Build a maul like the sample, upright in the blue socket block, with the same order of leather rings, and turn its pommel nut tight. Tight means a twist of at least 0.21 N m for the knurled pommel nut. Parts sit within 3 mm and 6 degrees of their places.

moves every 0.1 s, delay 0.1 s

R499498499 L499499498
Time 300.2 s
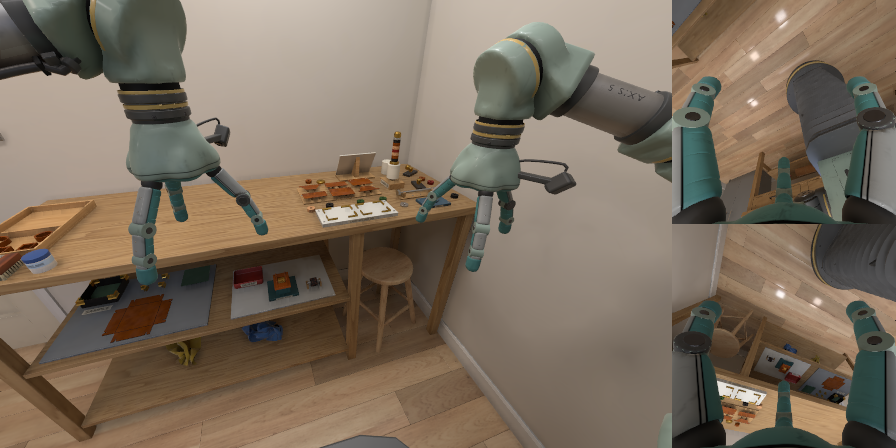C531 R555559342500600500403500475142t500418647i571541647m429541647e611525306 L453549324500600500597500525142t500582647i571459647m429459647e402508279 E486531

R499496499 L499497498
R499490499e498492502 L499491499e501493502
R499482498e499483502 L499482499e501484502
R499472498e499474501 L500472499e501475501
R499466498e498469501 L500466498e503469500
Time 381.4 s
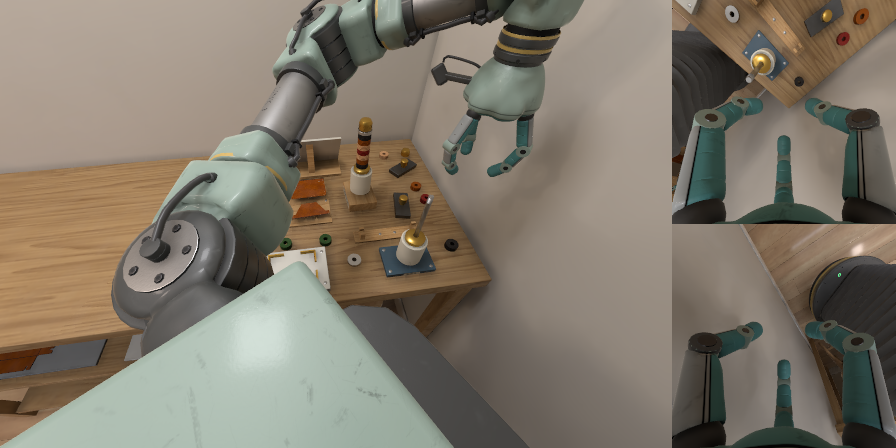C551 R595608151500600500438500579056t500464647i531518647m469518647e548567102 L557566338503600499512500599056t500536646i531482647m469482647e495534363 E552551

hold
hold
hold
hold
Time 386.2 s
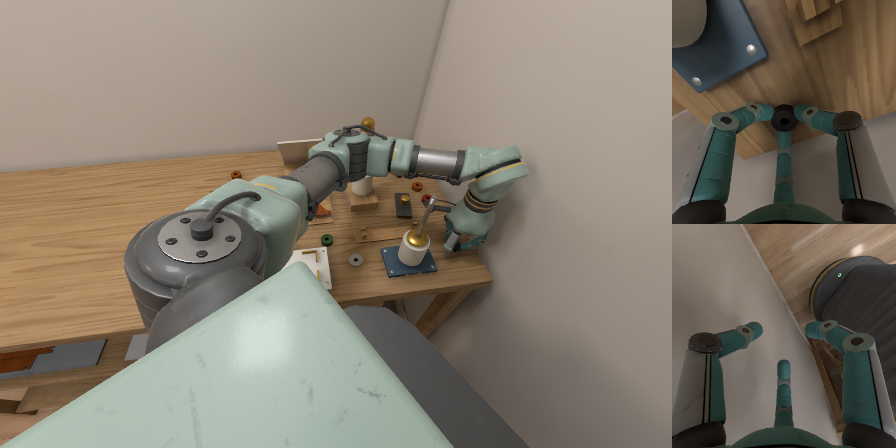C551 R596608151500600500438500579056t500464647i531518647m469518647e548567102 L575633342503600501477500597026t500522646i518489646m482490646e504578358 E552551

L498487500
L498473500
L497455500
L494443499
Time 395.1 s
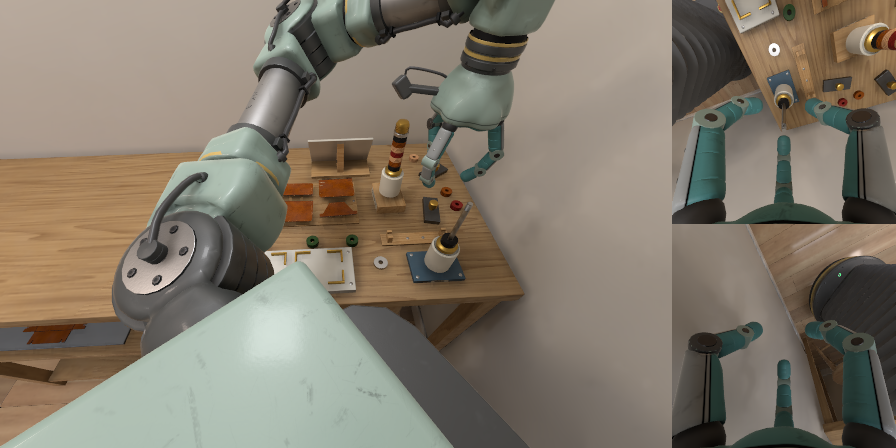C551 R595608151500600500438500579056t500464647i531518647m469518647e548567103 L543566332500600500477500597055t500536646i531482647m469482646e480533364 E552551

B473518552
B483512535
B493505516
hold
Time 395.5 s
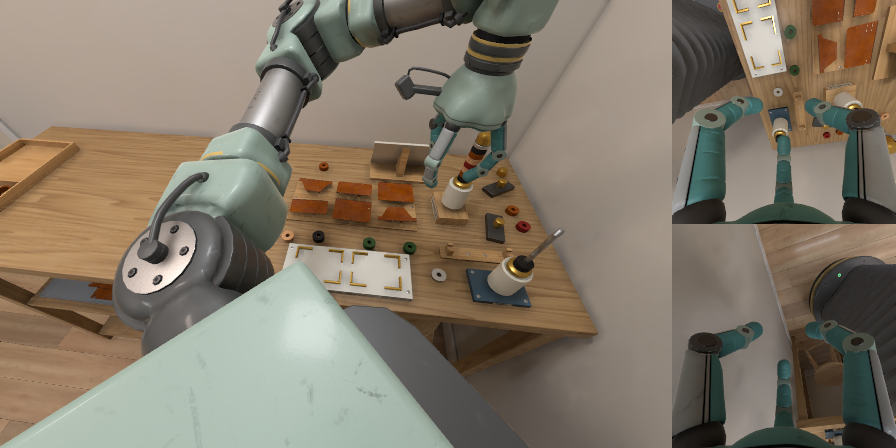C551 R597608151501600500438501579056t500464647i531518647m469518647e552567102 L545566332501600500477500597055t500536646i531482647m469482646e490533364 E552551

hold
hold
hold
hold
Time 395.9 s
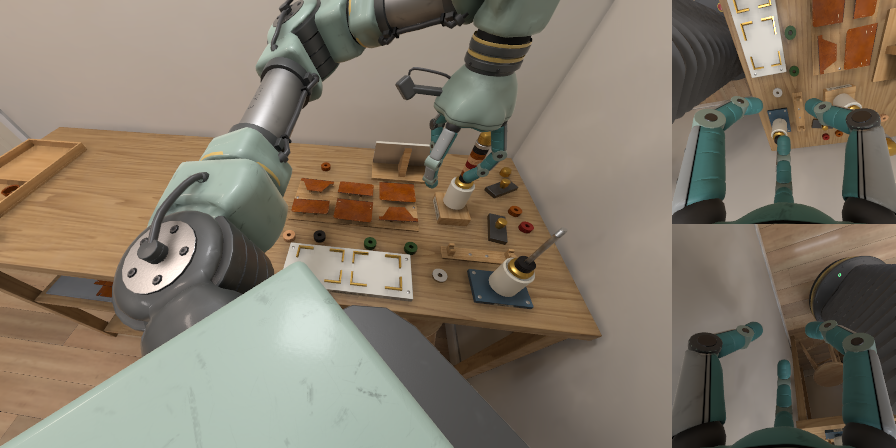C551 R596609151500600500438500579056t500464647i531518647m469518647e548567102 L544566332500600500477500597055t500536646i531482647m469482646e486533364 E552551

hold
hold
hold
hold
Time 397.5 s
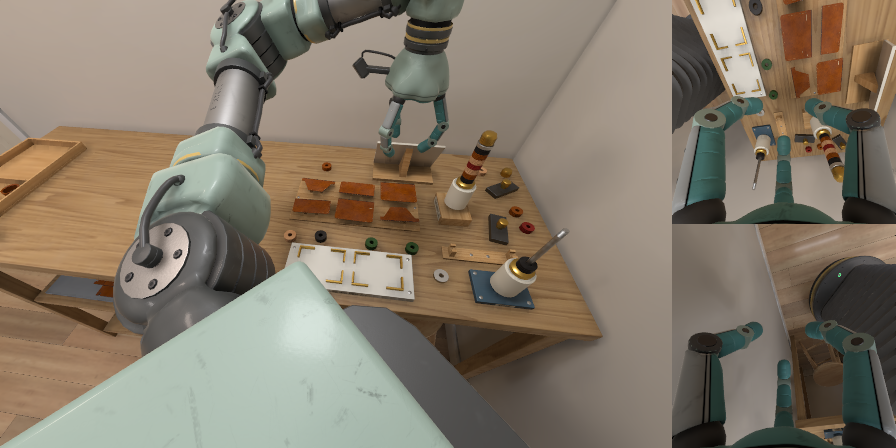C551 R596608151500600500438500579056t500464647i531518647m469518647e549567102 L528570360500600500477500597055t500536646i531482647m469482646e461535366 E552551

L465530557
L466532555
L467534555
L468535554
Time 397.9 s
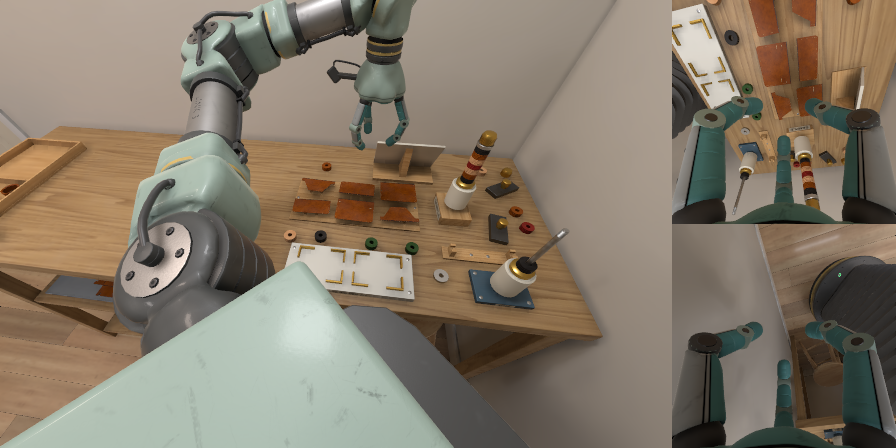C551 R596608151500600500438500579056t500464647i531518647m469518647e549567102 L517580379500600500478500597055t500536646i531482647m469482646e450541365 E552551

L468537554
L468539553
L469541551
L469543550
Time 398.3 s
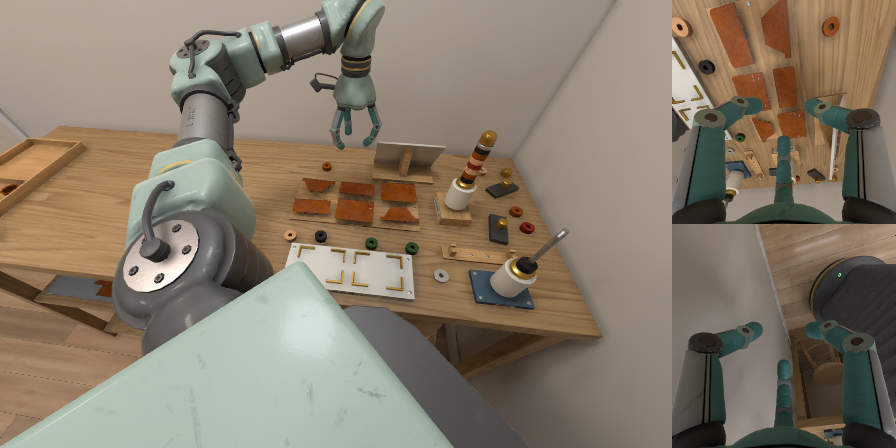C551 R596608151500600500438500579056t500464647i531518647m469518647e549567102 L507593396500600500478500597055t500536646i531482647m469482646e445546364 E552551

L471544548
L472547546
L474548544
L477547538
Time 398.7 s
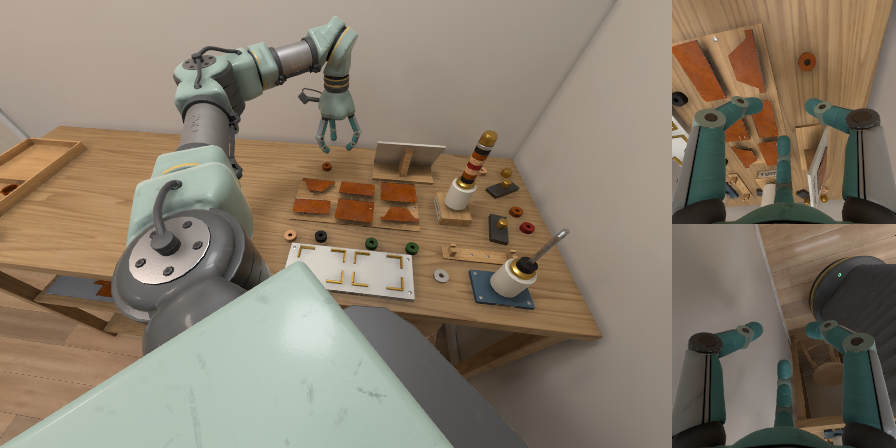C551 R596608151500600500438500579056t500464647i531518647m469518647e549567102 L498608412500600499477501597055t500536646i531482647m469482646e447552365 E552551

L481543530
L488535519
L494526509
L498514503
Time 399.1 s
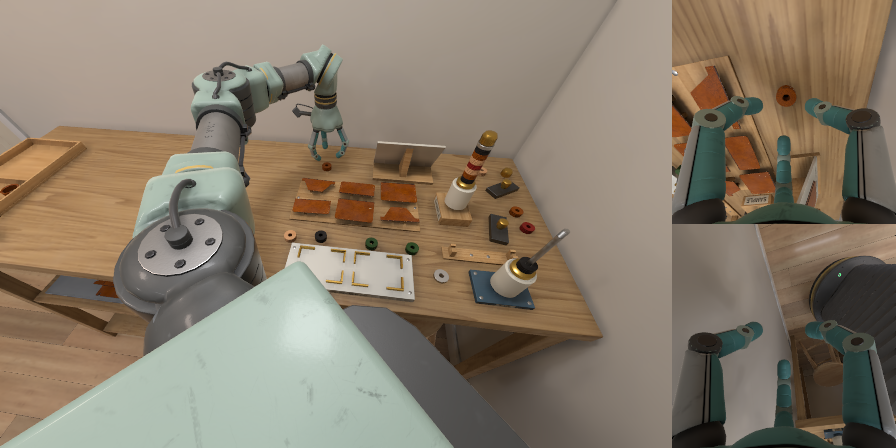C551 R596608151500600500438500579056t500464647i531518647m469518647e549567101 L492622422500600500477500597055t500536646i531482647m469482646e451557366 E552551

L499506500
hold
L500499499500500500500
L500498499
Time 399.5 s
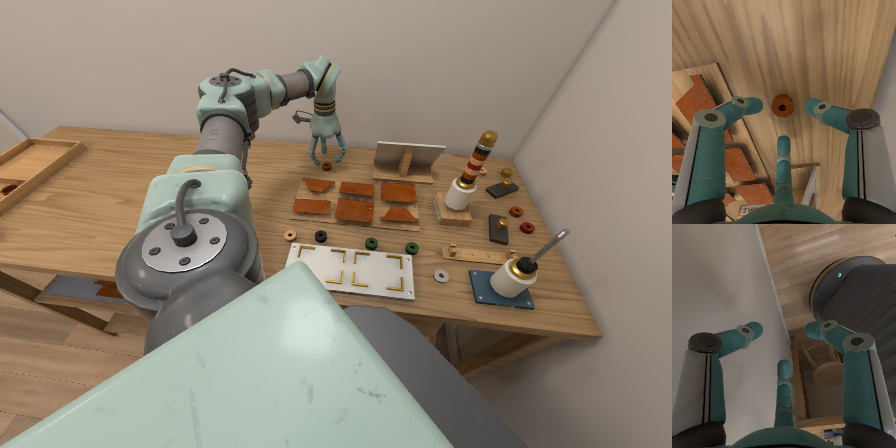C551 R596608151500600500438500579056t500464647i531518647m469518647e549567102 L492625422500600500477500597055t500536646i531482647m469482646e451557366 E552551

hold
hold
hold
hold
L500498498
hold
hold
L500498499
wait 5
L499503498t500496500i495503499m504502500
L499508497
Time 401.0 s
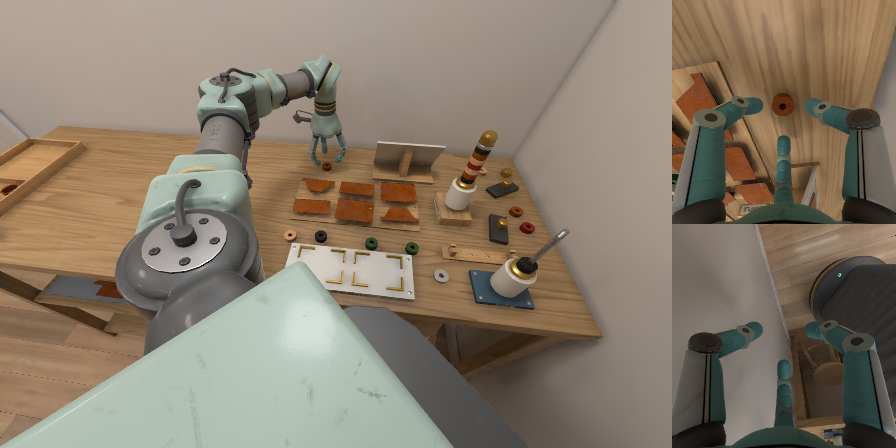C551 R596608151500600500438500579056t500464647i531518647m469518647e549567102 L492625422500600500477500597055t500536646i531482647m469482646e451557366 E552551

L499515497i495502500m504502500
L499520498t500496500i496502500m504502500
L499519499i496502500m504502500
L500514499t500496500i496502500m504502500
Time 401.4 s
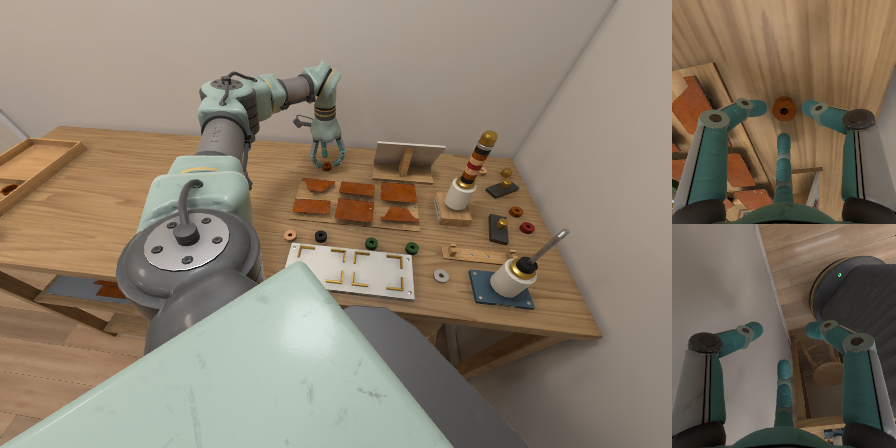C551 R596608151500600500438500579056t500464647i531518647m469518647e549567102 L492630422500600500477500597044t500530646i526485646m474485646e451560366 E552551

Lt500496500i496502500m504503500
L499502499i496502500m504503500
Lt500496500i496502500m504503500
Lt500496500i496502500m504502500
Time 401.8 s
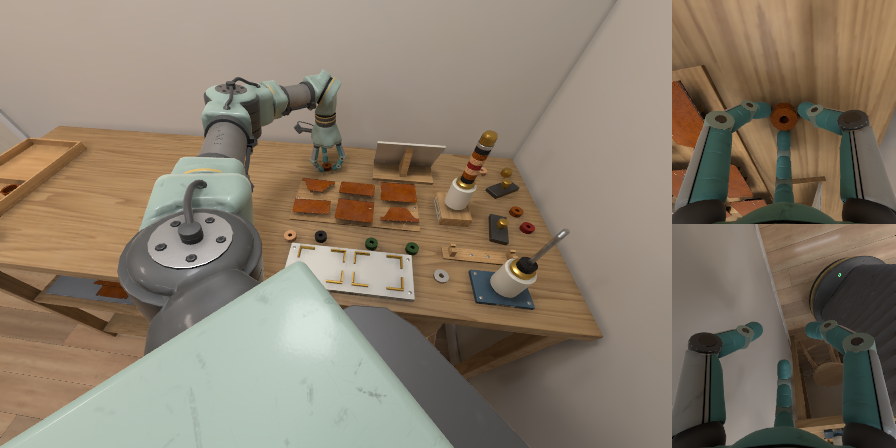C551 R596608151500600500438500579056t500464647i531518647m469518647e549567102 L492633422500600500478500597034t500526646i521488646m479488646e451561366 E552551

Li496502500m504502500
Lt500501500i499501500m504502500
Lt500498499i496503498m504503498
Lt500492497i489507495m510506495
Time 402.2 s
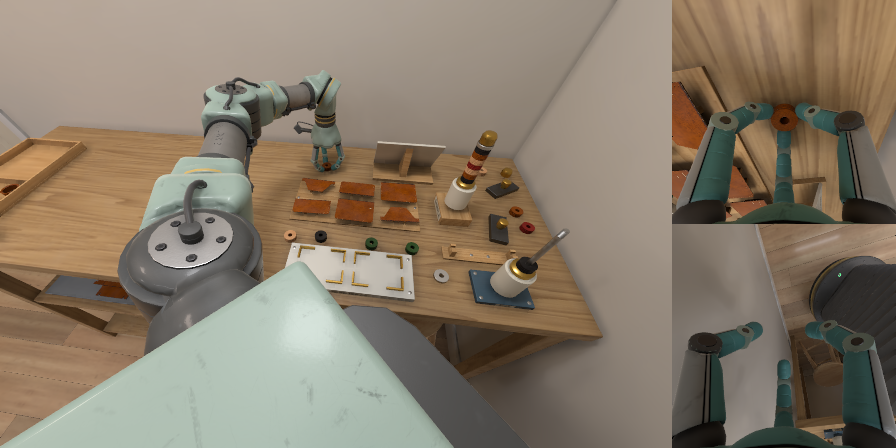C551 R596608151500600500438500579056t500464647i531518647m469518647e549567102 L492633422500600500477500597030t500525646i519489647m481489647e451561366 E552551

Lt500486494i483509491m515509491
Lt500486494i483509491m516509491
Lm515509492
hold
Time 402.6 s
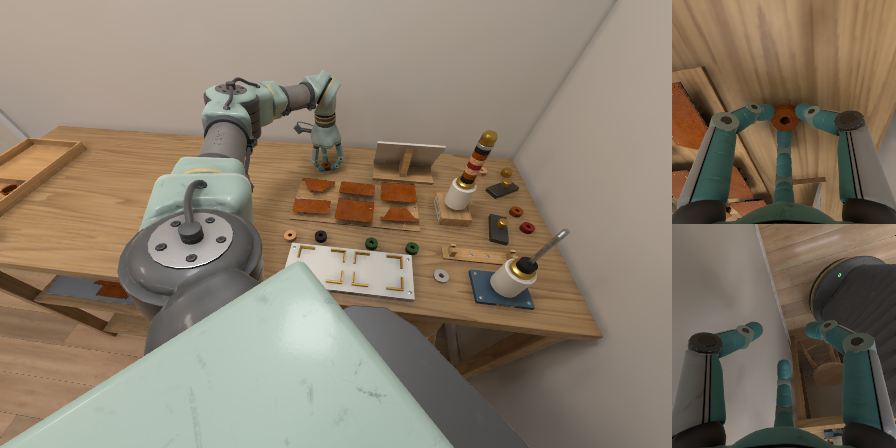C551 R596608151500600500438500579056t500464647i531518647m469518647e549567102 L492633422500600500477500597026t500523646i517489646m483490646e451561366 E552551

Li485510492
hold
L500491499
L500478499
L506463493
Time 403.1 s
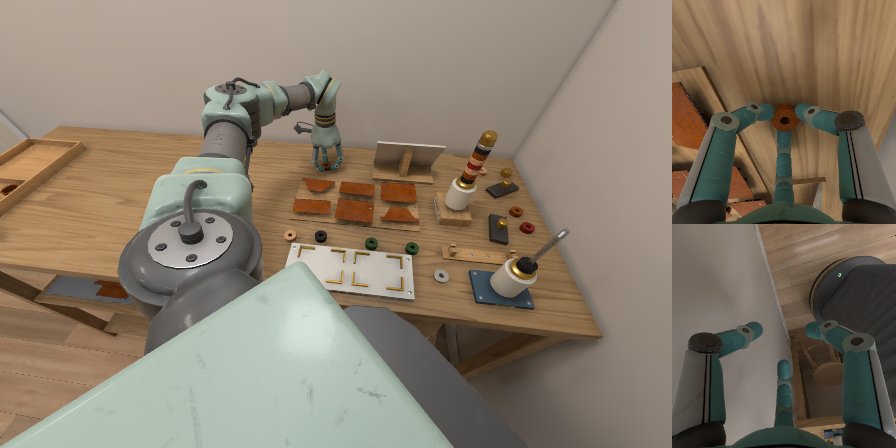C551 R596608151500600500438500579056t500464647i531518647m469518647e549567102 L492632422500600500477500597026t500523646i518490646m483490646e451560366 E552551

L516453482
L527450469
L534451461
L538454457
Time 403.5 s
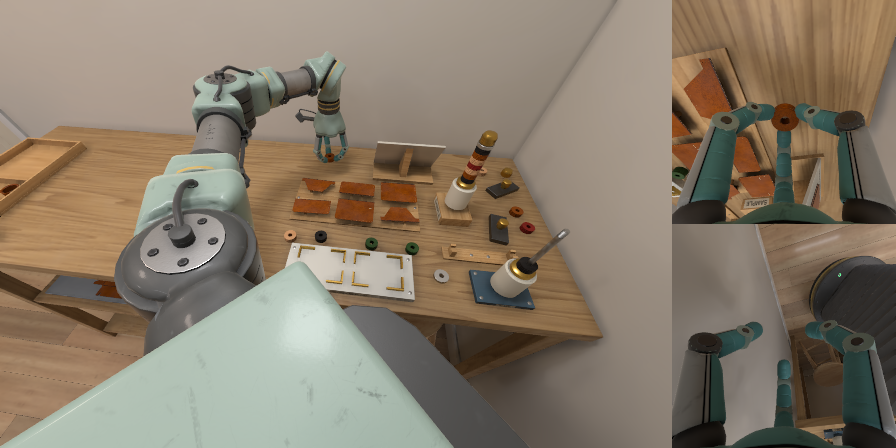C551 R596608151500600500438500579056t500464647i531518647m469518647e549567102 L498618416500600500477500597026t500523646i518490646m483490646e448554365 E552551

L540457455
L542459453
L542461452
L543463452
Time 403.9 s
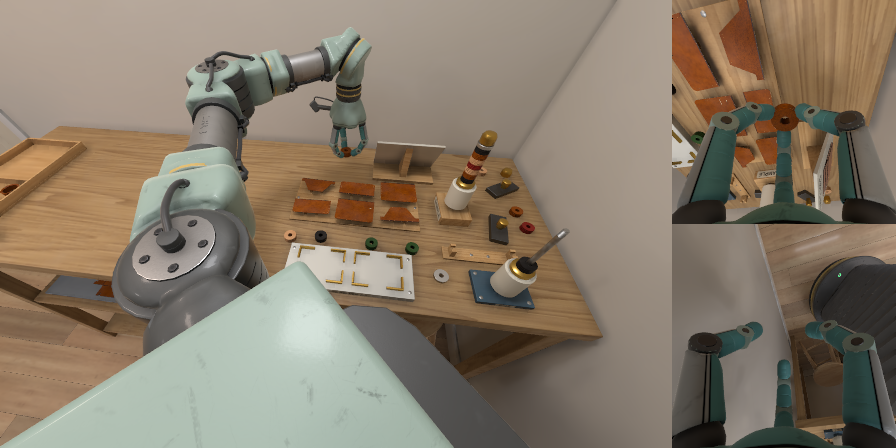C551 R596608151500600500438500579056t500464647i531518647m469518647e549567102 L511604402500600500477500597026t500523646i518490646m483490646e451550366 E552551

L543465452
L544466451m514510492
L544467450
L544468450e538483502
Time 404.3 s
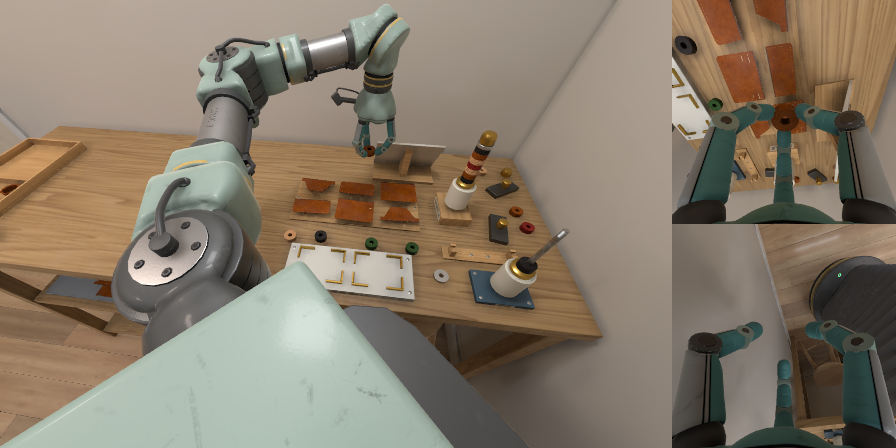C551 R596608151500600500438500579056t500464647i531518647m469518647e549567102 L525593386500600500477500597026t500523646i518490646m483490646e460545367 E552551

L544470450e540481500
L545471450e545483499
L545472450e548484497
L546473449e550486495
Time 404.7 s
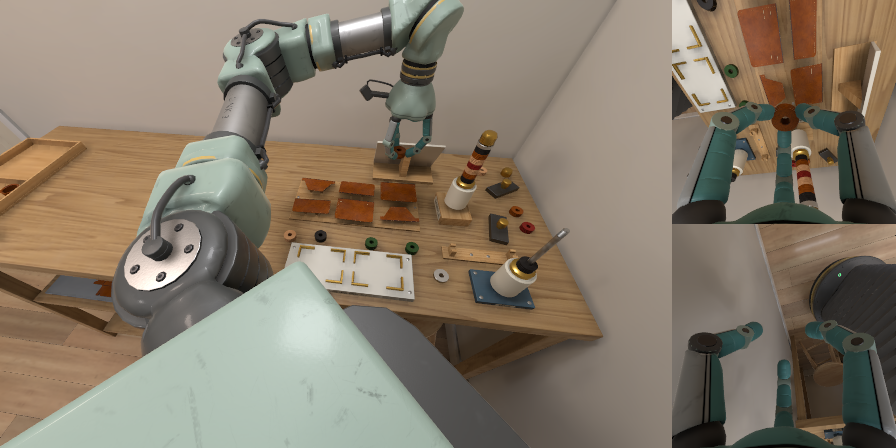C551 R596608151500600500438500579056t500464647i531518647m469518647e549566102 L540584370500600500477500597026t500523646i518490646m483491646e473539367 E552551

L546474449e551485492
L546476448
L546476449
L546478448
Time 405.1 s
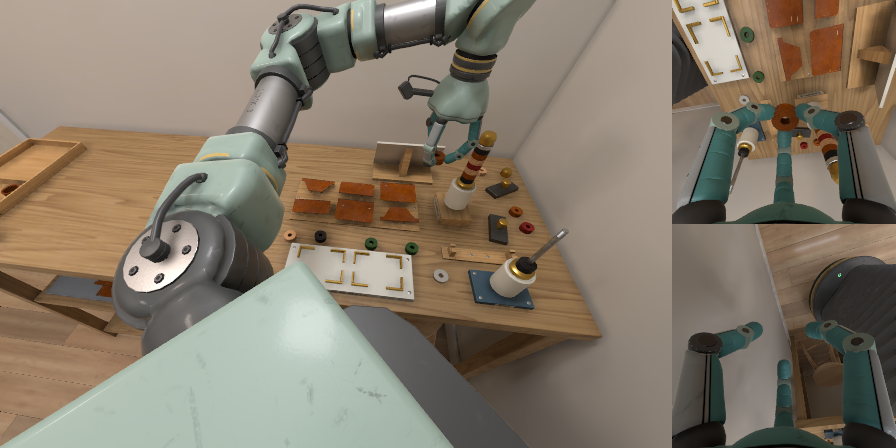C551 R596608151500600500438500579056t500464647i531518647m469518647e549567102 L555576354500600500477500597026t500523646i518490646m483491646e491535364 E552551

L546479448
L547481448
L547483448
L547486447t500486494i485511491m514510492
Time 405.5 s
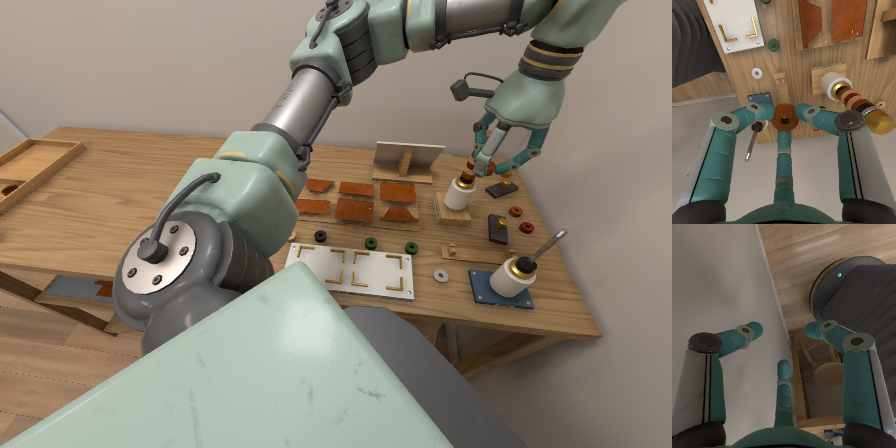C551 R596608151500600500438500579056t500464647i531518647m469518647e548567102 L571569337500600500477500597026t500523646i518490646m483491646e509530356 E552551

L547490447
L545494449
L540499455
L532504464
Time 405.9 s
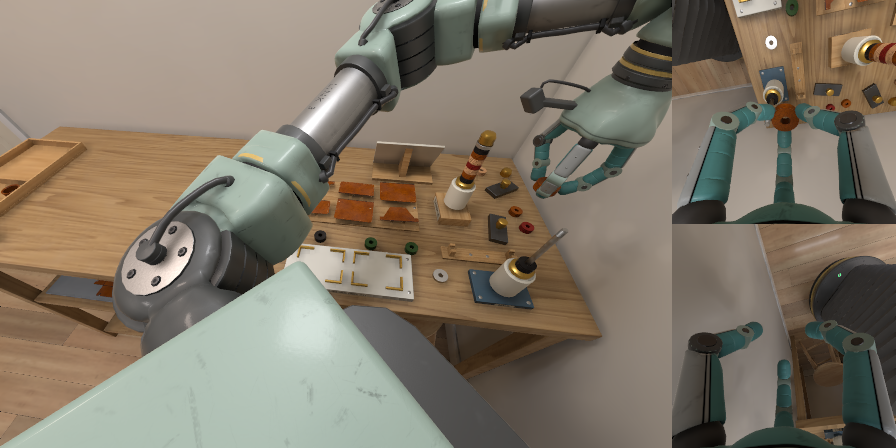C551 R596609151500600500438500579056t500464647i531518647m469518647e548567102 L587567320499600500478500597026t500523646i518490646m483491646e526527345 E552551

L521507475
L511507486
L504504494
hold
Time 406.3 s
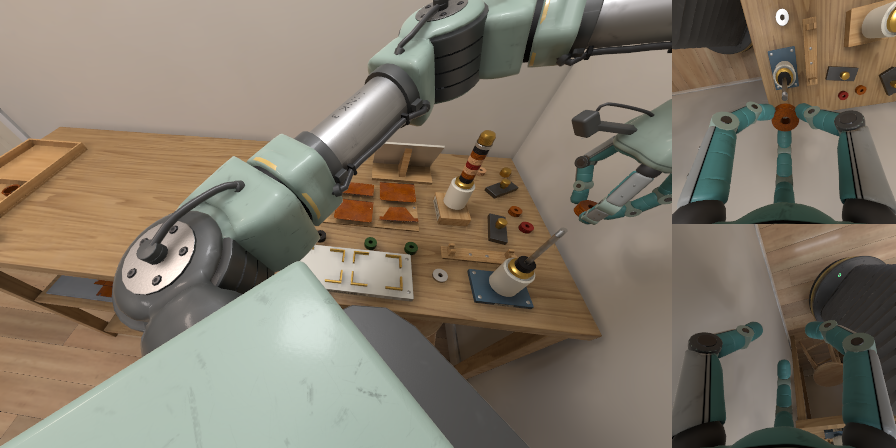C551 R596609151500600500438500579056t500464647i531518647m469518647e548567102 L594569312500600500477500597026t500523646i518490646m483491646e532528340 E552551

L499500500
hold
hold
hold
hold
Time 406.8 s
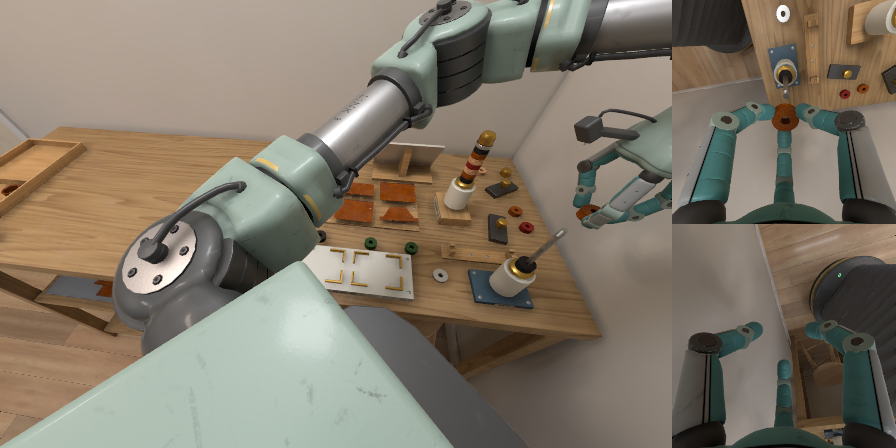C551 R596608151500600500438500579056t500464647i531518647m469518647e548567102 L594569312500600500477500597026t500523646i518490646m483491646e532529340 E552551

L497499502
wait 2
Li486510492m513510492
hold
L498499500
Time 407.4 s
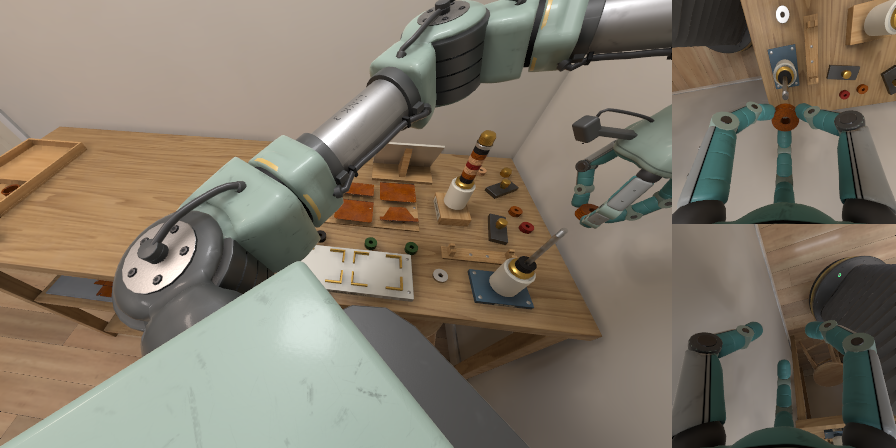C551 R596608151500600500438500579056t500464647i531518647m469518647e548567102 L594569312500600500478500597026t500523646i518490646m483491646e532529340 E552551

hold
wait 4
L495508501501500500500
L492517503502500500500
L492522503
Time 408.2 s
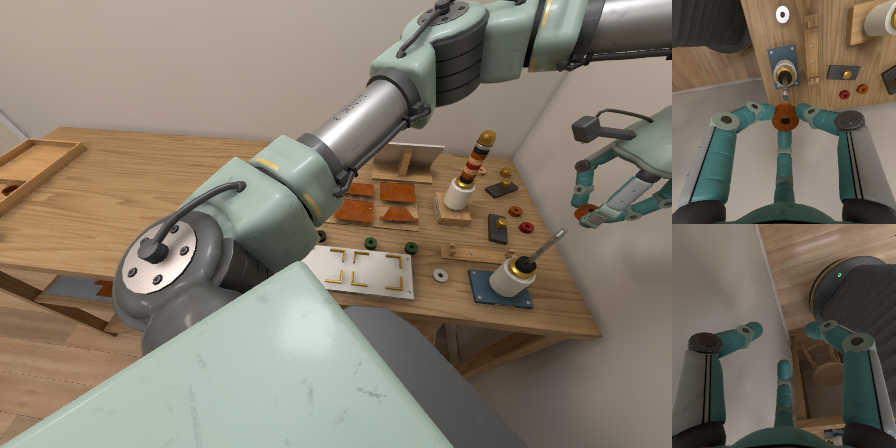C551 R596609151500600500438500579056t500464647i531518647m469518647e548567102 L594571312500600500478500597026t500523646i518490646m483491645e531530341 E552551

L494519502
L497513500
L498508500e502511501
L498506500
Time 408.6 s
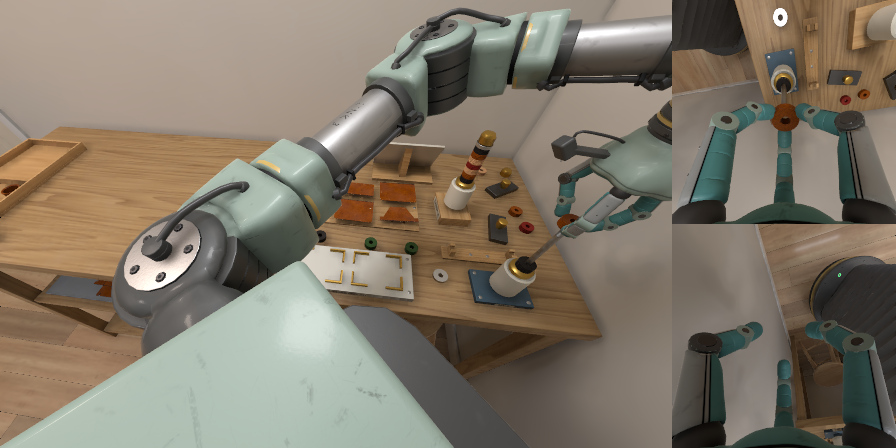C551 R596608151500600500438500579056t500464647i531518647m469518647e548567102 L592577313500600502478498597026t500523646i518490646m483491645e531534343 E552551

L498505500
hold
hold
hold
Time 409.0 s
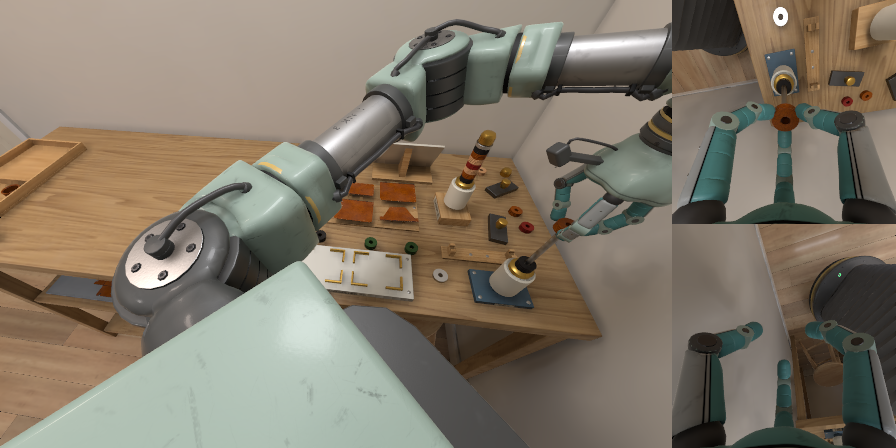C551 R596608151500600500438500579056t500464647i531518647m469518647e548567102 L592579313500600502477498597026t500523646i518490646m483491645e531536343 E552551

Lm512510493
hold
hold
L499508500
L499517500
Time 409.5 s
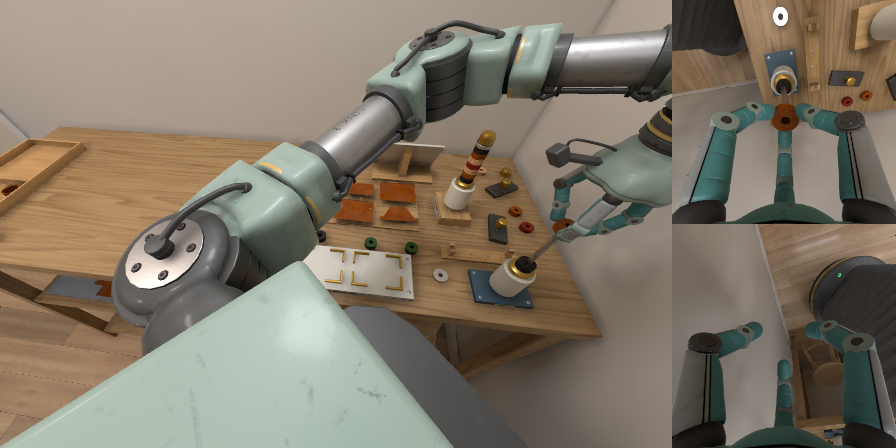C551 R596608151500600500438500579056t500464647i531518647m469518647e548567102 L592579313500600502477498597026t500523646i518490646m482491645e531536343 E552551

L499530500
L498536501
L498542501
L498542501
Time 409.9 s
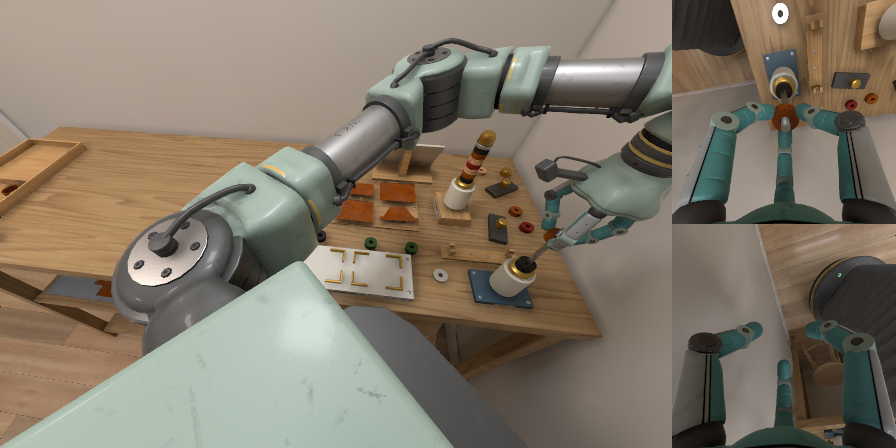C551 R596608151500600500438500579056t500464647i531518647m469518647e548567102 L592588313500600502478498597026t500523646i518490646m482491645e531544344 E552551

L499538500
L499531499
L499522500501500500500
L498513500
